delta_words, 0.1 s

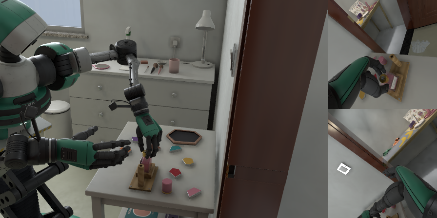R -127 406 719, 59 8 80, 80 5 -59, 96, tips 15 -12 123, 21 106 124, 4 106 125, -13 107 122, -28 104 102. L -42 609 976, -2 100 0, -60 -1 80, 31, tips 15 -24 124, 24 -69 125, 6 -70 126, -10 -40 66, -22 -39 59. Camera 708, 2 41 91, 100 -4 0

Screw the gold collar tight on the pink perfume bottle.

R down 1 tipaway 0 L right 0 ccw 24t500500500i500500500m500500500r500500499l500500499
